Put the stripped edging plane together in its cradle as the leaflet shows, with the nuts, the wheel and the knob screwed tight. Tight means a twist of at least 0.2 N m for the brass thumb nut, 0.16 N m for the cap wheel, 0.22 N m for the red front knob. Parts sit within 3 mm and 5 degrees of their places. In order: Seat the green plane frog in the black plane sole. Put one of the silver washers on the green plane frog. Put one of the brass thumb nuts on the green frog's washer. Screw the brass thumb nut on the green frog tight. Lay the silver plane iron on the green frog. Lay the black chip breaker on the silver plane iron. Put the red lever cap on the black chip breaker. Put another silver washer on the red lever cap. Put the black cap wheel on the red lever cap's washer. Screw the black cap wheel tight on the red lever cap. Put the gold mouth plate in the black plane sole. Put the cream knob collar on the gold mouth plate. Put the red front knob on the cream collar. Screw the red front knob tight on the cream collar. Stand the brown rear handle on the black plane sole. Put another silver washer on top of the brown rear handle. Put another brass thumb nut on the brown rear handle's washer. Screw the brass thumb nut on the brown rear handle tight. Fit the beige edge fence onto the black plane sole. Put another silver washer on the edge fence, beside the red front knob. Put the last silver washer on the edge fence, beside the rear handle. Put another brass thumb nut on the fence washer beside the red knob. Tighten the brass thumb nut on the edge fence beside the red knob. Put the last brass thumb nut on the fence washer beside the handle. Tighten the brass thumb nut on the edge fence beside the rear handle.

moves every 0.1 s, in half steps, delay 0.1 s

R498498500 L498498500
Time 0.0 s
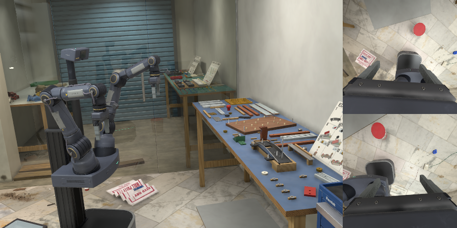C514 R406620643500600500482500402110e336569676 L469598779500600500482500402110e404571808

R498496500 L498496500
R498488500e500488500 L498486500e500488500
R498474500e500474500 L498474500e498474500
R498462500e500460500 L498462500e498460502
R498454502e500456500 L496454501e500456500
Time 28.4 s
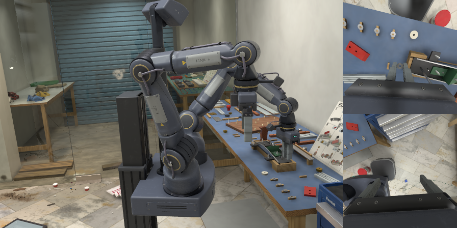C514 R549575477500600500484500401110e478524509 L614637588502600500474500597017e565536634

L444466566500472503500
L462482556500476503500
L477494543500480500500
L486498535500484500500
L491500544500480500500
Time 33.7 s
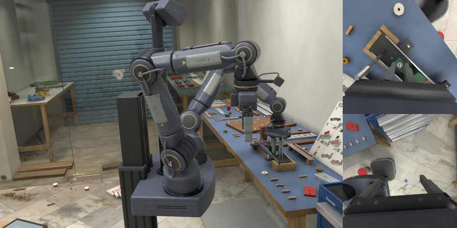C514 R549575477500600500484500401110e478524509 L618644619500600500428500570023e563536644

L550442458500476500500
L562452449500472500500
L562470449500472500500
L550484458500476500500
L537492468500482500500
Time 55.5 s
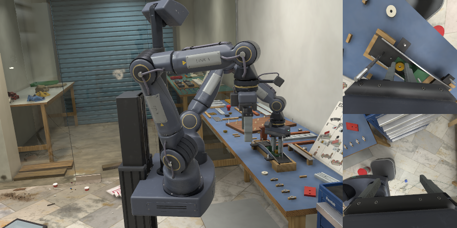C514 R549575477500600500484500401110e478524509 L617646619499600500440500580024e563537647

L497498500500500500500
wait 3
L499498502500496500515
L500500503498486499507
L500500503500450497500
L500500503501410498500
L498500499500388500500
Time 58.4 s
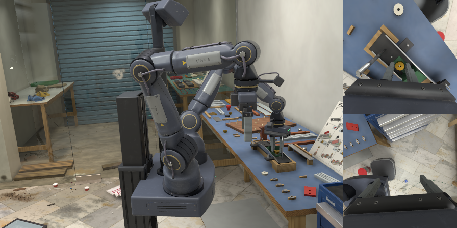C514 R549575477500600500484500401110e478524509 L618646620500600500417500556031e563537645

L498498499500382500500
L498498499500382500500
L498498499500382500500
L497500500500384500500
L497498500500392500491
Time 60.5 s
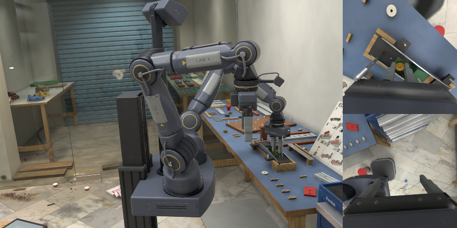C514 R549575477500600500484500401110e478524509 L618646619500600500439500579024e563538647

L499500502500450500500
L499500502500410500500
L499500502500386500500
L498498499500382500500
L498498499500380500500
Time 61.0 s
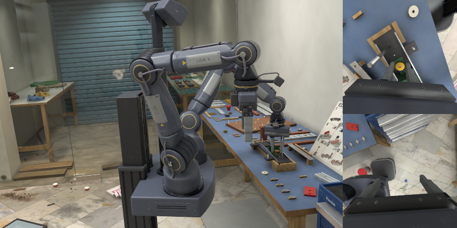C514 R549575477500600500484500401110e478524509 L618646619500600500404500528031e563536642

L498498499500382500500
L497498500500384500500
L497498500500392500491
L497500500500430500500
L499500502500482500500
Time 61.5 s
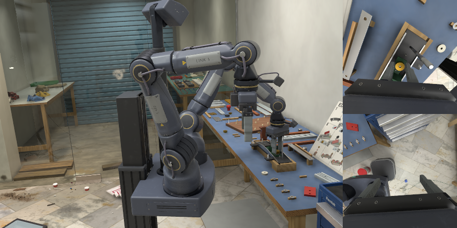C514 R549575477500600500484500401110e478524509 L618646619500600500426500433031e562534636

L499498502500544500500
L499498502500590500500e503504520
L499498502500612500495
L499498502500618500500
L499498502498616499500
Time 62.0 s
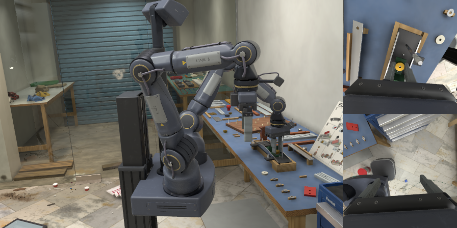C514 R549575477500600500484500401110e478524509 L618646619500600500401500487024e563535640

L499498502498618499500
L499498502501616498500
L499498502501610498515
L499498502500568500507
L499498502500520500500
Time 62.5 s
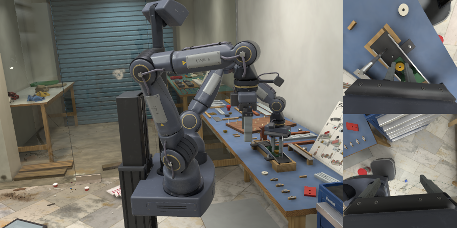C514 R549575477500600500484500401110e478524509 L618646619500600500435500576024e564538647

L498498499498456499500
L498500499498410499500
L498498499500388500500
L497500500500384500500
L497498500500382500500
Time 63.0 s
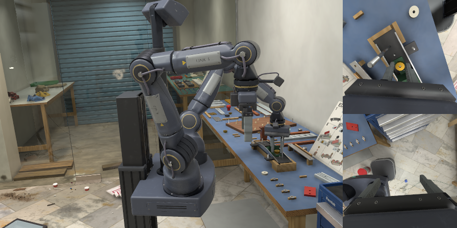C514 R549575477500600500484500401110e478524509 L618646619500600500404500529031e563536643

L499498502500382500500e497490462
L499498502500382500500
L497500500500392500491
L497500500500430500500
L497498500500482500500
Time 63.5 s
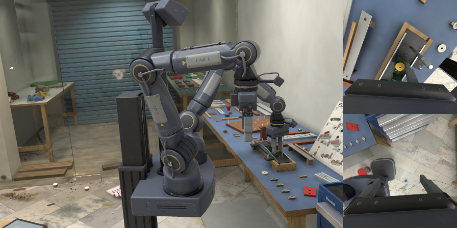C514 R549575477500600500484500401110e478524509 L618646619500600500424500435031e562534635

L499498502500544500500
L499498502500590500500
L499500502500614500496
L499500502500616500500
L499500502500616500500
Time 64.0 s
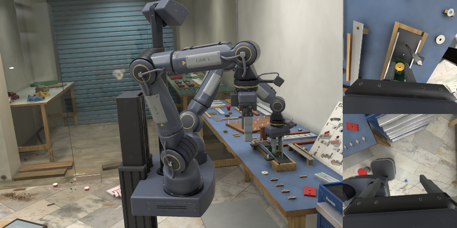C514 R549575477500600500484500401110e478524509 L618646619500600500401500488024e563535641

L499500502500616500500
L499500502500616500500
L499500502500610500500
L499498502500570500500
L499498502500530500500
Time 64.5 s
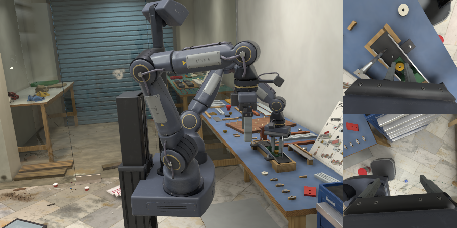C514 R549575477500600500484500401110e478524509 L618646619500600500435500576024e564538648

hold
hold
L499498502500498500515
L499498502500488500507
L499498502500450500500
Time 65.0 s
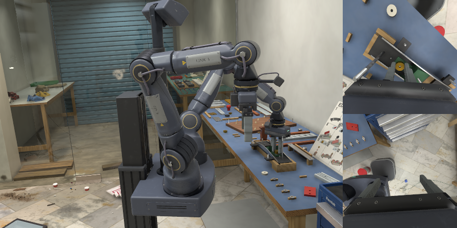C514 R549575477500600500484500401110e478524509 L618646619500600500437500578024e564538648

L499498502500410500500
L499498502500388500500
L499500502500382500500e495488464
L498500499500382500500
L498498499500384500500
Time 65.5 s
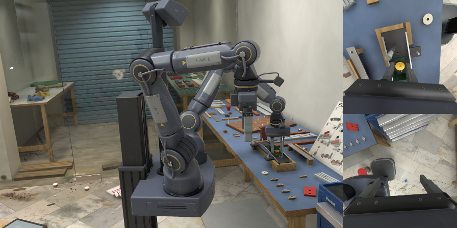C514 R549575477500600500484500401110e478524509 L618646619500600500400500497031e563535640

L497498500500382500500
L497498500500390500491
L497500500500432500500
L500498500500482500500
L499500502500544500500
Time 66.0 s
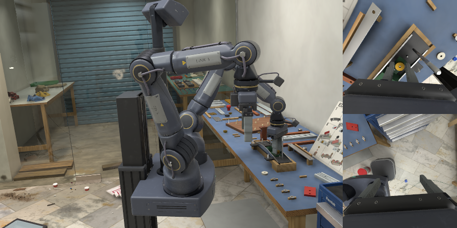C514 R549575477500600500484500401110e478524509 L618646619500600500426500433031e562534635

L497500500500590500500
L499500502500614500494
L499500502500618500500
L499500502500616500500
L499500502501618498500
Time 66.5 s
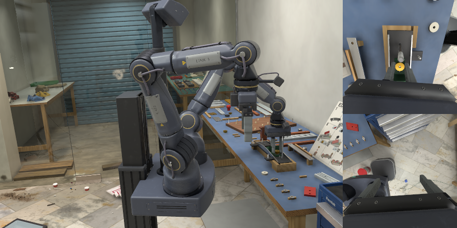C514 R549575477500600500484500401110e478524509 L618646619499600500402499518025e563536643

L499500502500618497500
L499500502498608499515
L499500502500570500506
L499500502500518500500
L500498500498456499500
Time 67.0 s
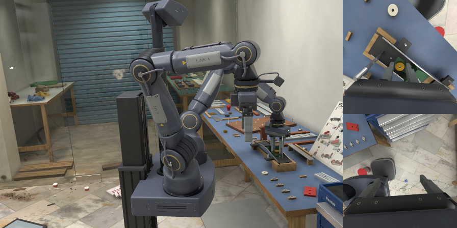C514 R549575477500600500484500401110e478524509 L618646619500600500437500578031e564538648

L499498502498410499500
L497498500500388500500
L497498500500382500500e497488462
L498498499500384500500
L498498499500384500500
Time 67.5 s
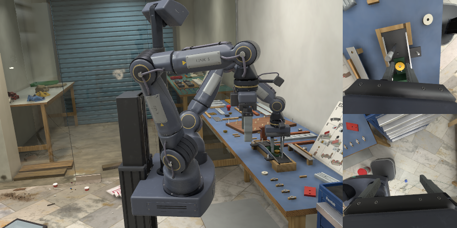C514 R549575477500600500484500401110e478524509 L618646619500600500400500497031e563535640

L497500500500384500500
L499500502500392500490
L499500502500430500500
L500498500500482500500
L497498500500544500500
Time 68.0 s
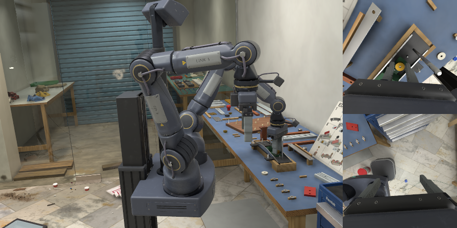C514 R549575477500600500484500401110e478524509 L618646619500600500426500433026e562534635

L497498500500590500500
L499498502500614500500
L499498502500618500494
L499498502500616500500
L499498502500618500500
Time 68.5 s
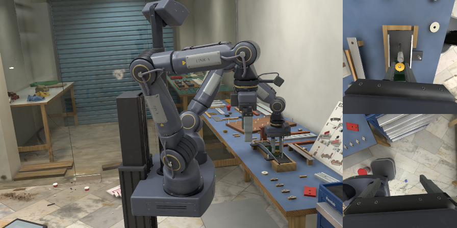C514 R549575477500600500484500401110e478524509 L618646619500600500402500518025e563536643

L499498502500616500500
L499498502500610500500
L499498502500572500500
hold
hold
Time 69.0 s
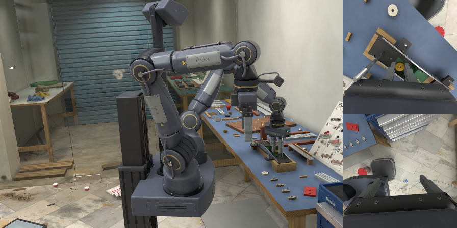C514 R549575477500600500484500401110e478524509 L618646619499600500439500579025e564538648

hold
L499498502500498497515
L499498502500490497506
L499498502500452500500
L497500500499410502500
L498500499500388500500
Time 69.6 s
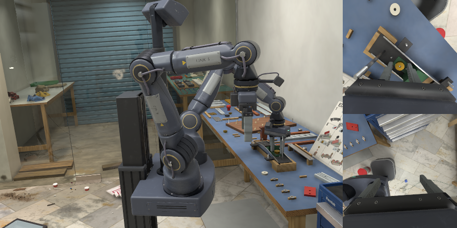C514 R549575477500600500484500401110e478524509 L618646619500600500423500564040e563537646

L498498499500384500500e497488465
L497498500500386500500
L497498500500382500500
L497500500500382500500
L500500500500390500491
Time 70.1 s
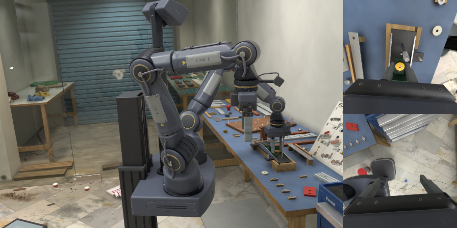C514 R549575477500600500484500401110e478524509 L618646619500600500405500467031e562535638

L499498502500430500500
L499498502500482500500
L497498500500544500500
L499500502500590500495
L499500502500612500500
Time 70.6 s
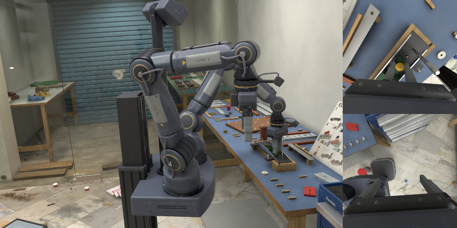C514 R549575477500600500484500401110e478524509 L618646619500600500414500448024e563535638

L499500502500618500500
L499498502500620500500
L499498502500618500500
L499498502500618500500
L499498502500608500515
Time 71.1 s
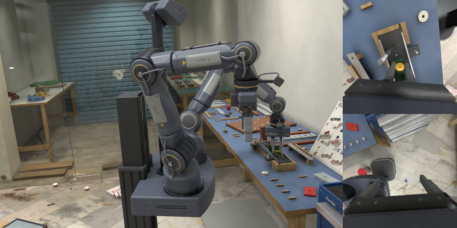C514 R549575477500600500484500401110e478524509 L618646619500600500412500547024e564537646

L499498502500570500507
L499498502500518500500
L499498502500456500500e496492482
L498498499498410499500
L498498499500388500500
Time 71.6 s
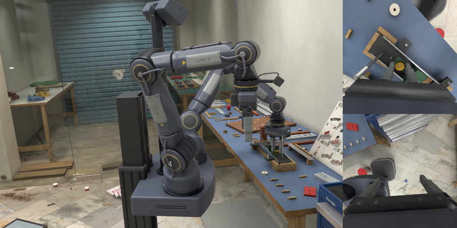C514 R549575477500600500484500401110e478524509 L618646619500600500418500557031e563537645

L497500500500382500500
L497500500500382500500
L497500500500384500500
L497498500500382500500
L500498500500390500491
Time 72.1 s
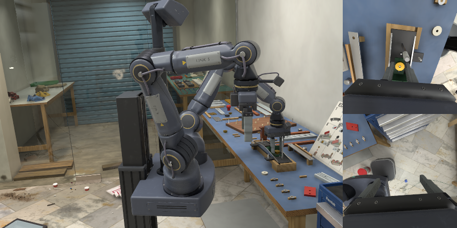C514 R549575477500600500484500401110e478524509 L618646619500600500406500466031e562535638

L500498500500432500500
L499500502500482500500
L499500502500544500500
L499500502500590500495
L499500502500614500500
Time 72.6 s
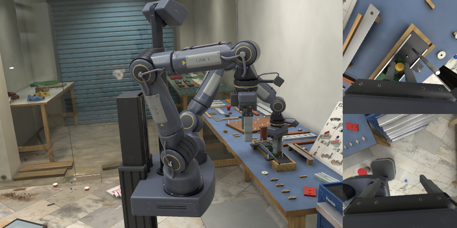C514 R549575477500600500484500401110e478524509 L618646619500600500414500448024e563535638

L499500502500618500500
L499500502500618500500
L499500502500616500500
L499500502500618500500
L499500502500612500500
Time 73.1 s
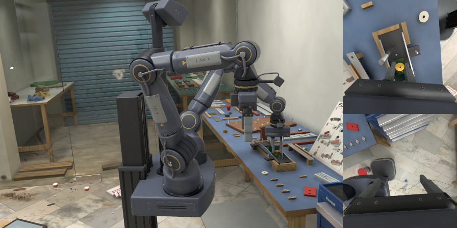C514 R549575477500600500484500401110e478524509 L618646619500600500412500548024e564537646

L499500502498570499500
hold
L499498502500504500500
hold
hold
L499498502501498498515
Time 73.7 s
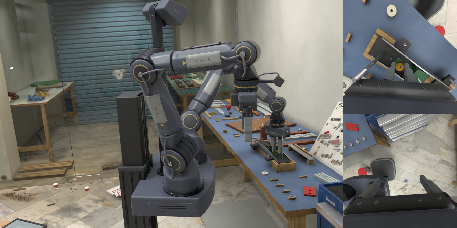C514 R549575477500600500484500401110e478524509 L618646619500600500439500579024e564538648

L499498502501488498507
L499498502500450500500e497492480
L499500502500410500500
L498500499500388500500
L498500499500382500500
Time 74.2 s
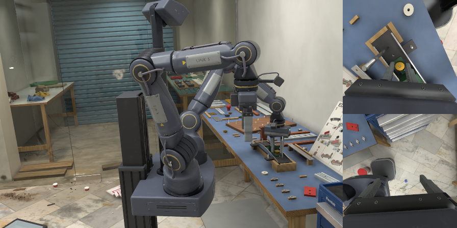C514 R549575477500600500484500401110e478524509 L618646619500600500408500538031e563536644

L497498500500382500500
L497498500500382500500
L497498500500384500500
L499498502500392500491
L499498502500430500500
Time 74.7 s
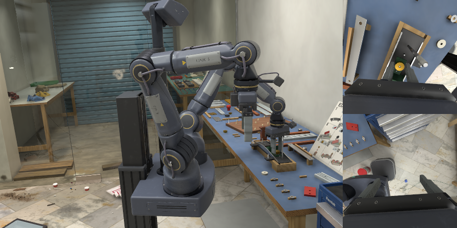C514 R549575477500600500484500401110e478524509 L618646619500600500423500436031e562534636

L499500502500480500500
L499500502500542500500
L499500502500590500495
L499500502500614500500
L499500502500618500500
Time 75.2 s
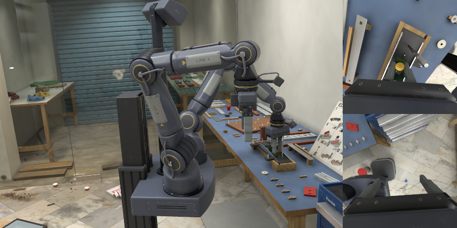C514 R549575477500600500484500401110e478524509 L618646619500600500403500477024e563535640

L499500502500616500500
L499500502500618500500
L499500502500618500500
L499500502500608500514
L499500502500570500507
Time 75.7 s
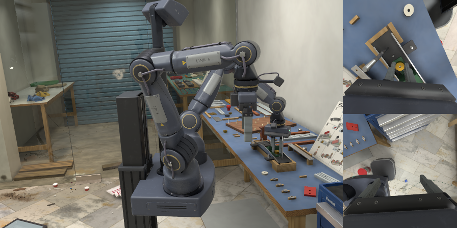C514 R549575477500600500484500401110e478524509 L618646619500600500429500570024e564538647

L499498502500518500500
L499500502500456500500
L499500502498410499500e496488472
L499500502500388500500
L499500502500380500500
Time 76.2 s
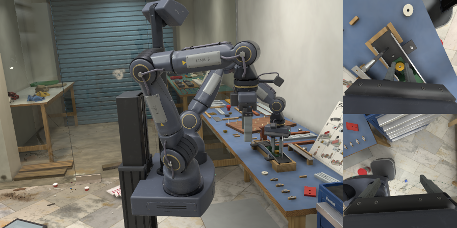C514 R549575477500600500484500401110e478524509 L618646619500600500407500538031e563536644

L498498499500384500500
L498496499500384500500
L497498500500384500500
L497500500500388500491
L497500500500430500500
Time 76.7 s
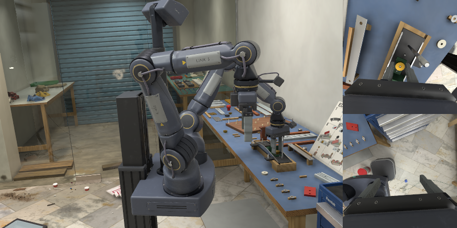C514 R549575477500600500484500401110e478524509 L618646619500600500424500435025e563534637

L500498500500480500494
L500498500500544500500
L500498500500590500500
L500498500498614499500
L498498499498616499500
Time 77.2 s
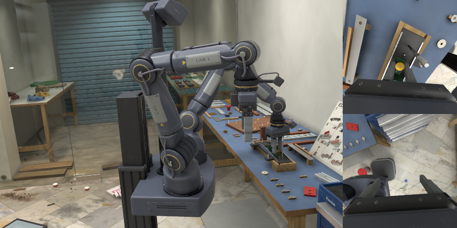C514 R549575477500600500484500401110e478524509 L618646619499600500403499476025e563535640

L498498499498620499500
L498498499501618498500
L497498500501618498500
L497498500500610500500
L497498500500572500500
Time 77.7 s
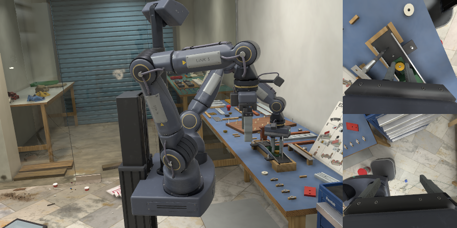C514 R549575477500600500484500401110e478524509 L618646619500600500429500571025e564538647

L497498500500530500500
hold
hold
L497498500500496500514
L497498500500488500506
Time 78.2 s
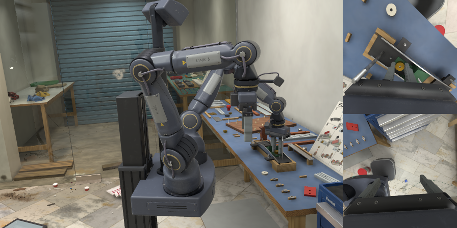C514 R549575477500600500484500401110e478524509 L618646619500600500439500579025e564538648

L497498500498450499500
L497498500497410500500
L497498500499386502500e497490468
L500500500500386500500
L500500500500384500500
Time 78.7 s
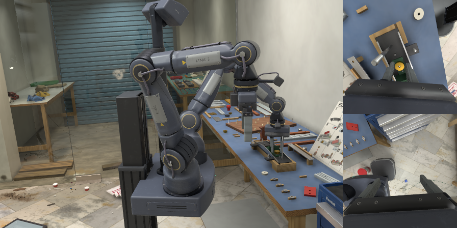C514 R549575477500600500484500401110e478524509 L618646619500600500401500517031e563536643

L499498502500384500500
L499498502500386500500
L498498499500392500492
L497500500500430500500
L499498502500474500500
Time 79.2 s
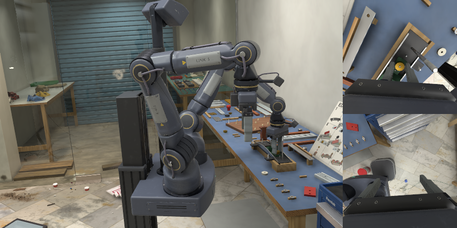C514 R549575477500600500484500401110e478524509 L618646619500600500426500433031e562534636

L499498502500506500500
L499498502500520500492
L499498502500532500500
L499498502500542500500
L499498502500548500500
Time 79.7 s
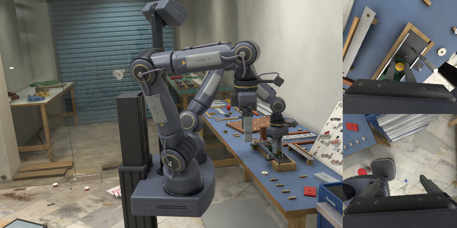C514 R549575477500600500484500401110e478524509 L618646619500600500414500448024e563535637

L499498502500548500500
L499498502500550500500
L499498502500548500500
L499498502500548500500
L499498502500550500500
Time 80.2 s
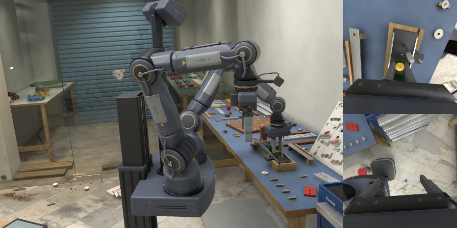C514 R549575477500600500484500401110e478524509 L618646619500600500401500489023e563536641

L499498502500550500500
L499498502500550500500
L499498502500548500500
L499498502500548500500
L499498502500548500500
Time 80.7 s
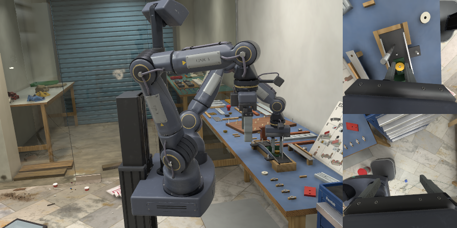C514 R549575477500600500484500401110e478524509 L618646619500600500405500532023e564537644

L499498502500548500500
L499498502500550500500
L499498502500546497500
L499498502500530497500
L499498502500512500500
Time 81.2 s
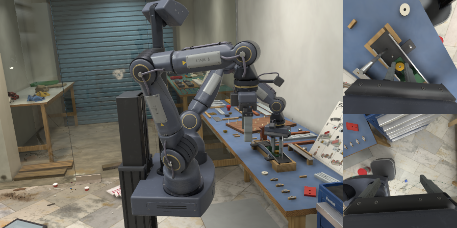C514 R549575477500600500484500401110e478524509 L618646619500600500424500565023e564538647

hold
hold
L499498502500500500514
L499498502500500500507
hold
hold
